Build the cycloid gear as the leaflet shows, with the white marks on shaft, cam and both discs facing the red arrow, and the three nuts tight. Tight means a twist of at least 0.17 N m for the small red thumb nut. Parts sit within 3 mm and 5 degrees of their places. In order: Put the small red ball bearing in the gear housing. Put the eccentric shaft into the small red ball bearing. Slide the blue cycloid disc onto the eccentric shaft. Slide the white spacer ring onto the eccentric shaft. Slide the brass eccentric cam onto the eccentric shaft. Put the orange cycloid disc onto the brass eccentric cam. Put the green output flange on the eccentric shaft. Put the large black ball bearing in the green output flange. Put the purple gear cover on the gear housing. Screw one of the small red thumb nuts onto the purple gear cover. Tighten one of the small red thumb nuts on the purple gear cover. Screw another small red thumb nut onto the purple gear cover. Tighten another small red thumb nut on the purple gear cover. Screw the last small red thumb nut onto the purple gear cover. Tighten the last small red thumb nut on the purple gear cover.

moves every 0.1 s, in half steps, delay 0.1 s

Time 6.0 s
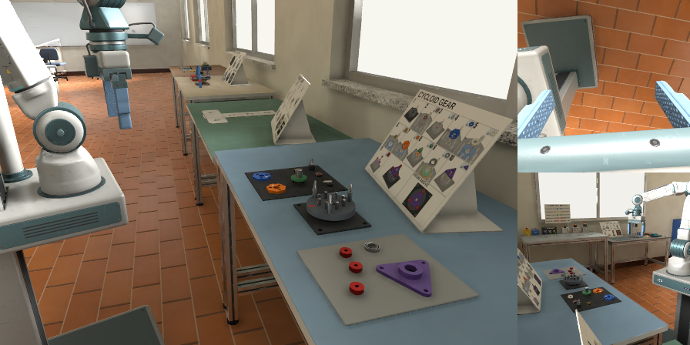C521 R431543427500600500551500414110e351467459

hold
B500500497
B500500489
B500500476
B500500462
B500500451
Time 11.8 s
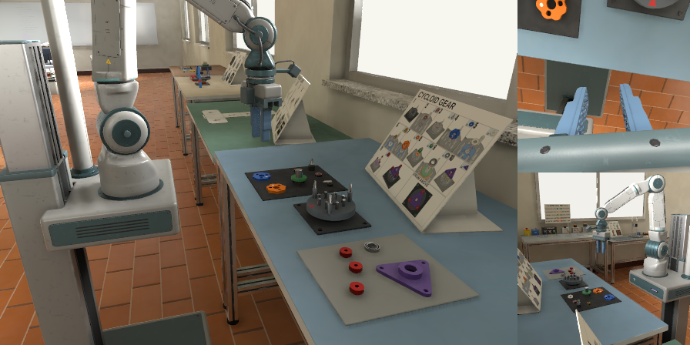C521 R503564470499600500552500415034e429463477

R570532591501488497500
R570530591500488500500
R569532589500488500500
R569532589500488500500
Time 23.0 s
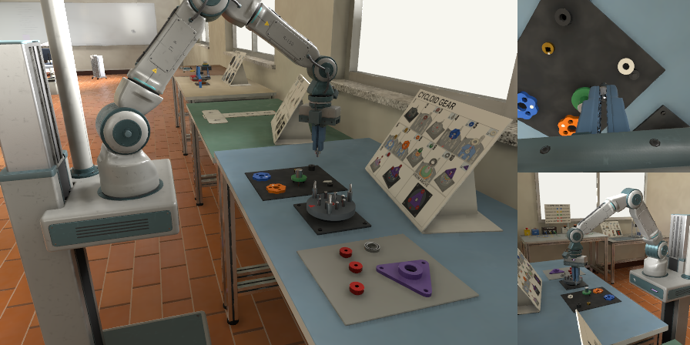C521 R542585510500600500582500443006e468482499

R504508374498556501500
R502506373498554501500
R503508374500554500500
R503508374500552500500
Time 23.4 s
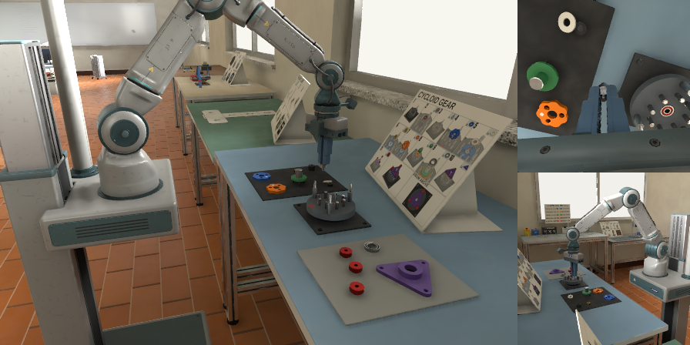C521 R543587485500600500554500416006e470481492

R503512376500548500500
R502522396497534499500
R501542431
R500542468500504500500e526520494
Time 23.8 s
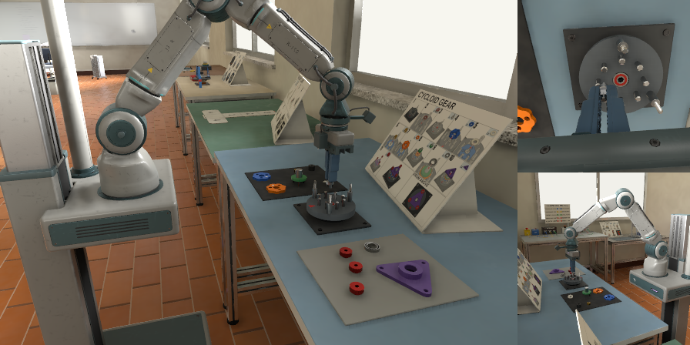C521 R543591462500600500528500404006e475484485

R500526489
hold
hold
hold
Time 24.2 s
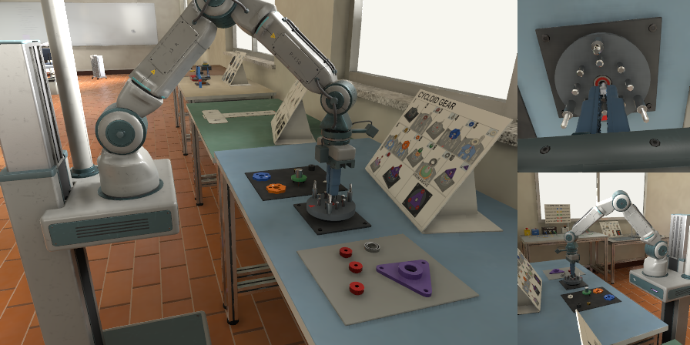C521 R543595459500600500527500404006e477486485

hold
hold
R500510500
R499520503
R498526501499500503500
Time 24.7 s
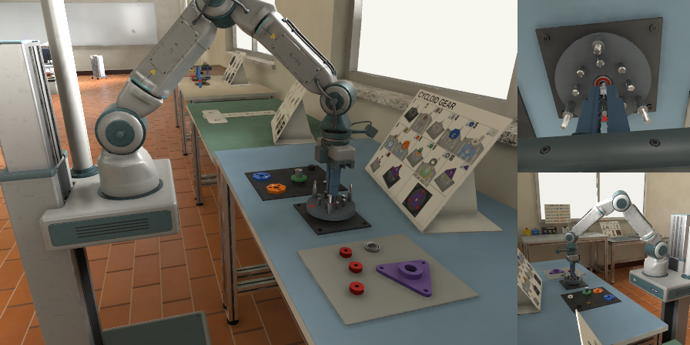C521 R543597460500600500527500404006e478486485

R500522500
R500514500
hold
R500504500
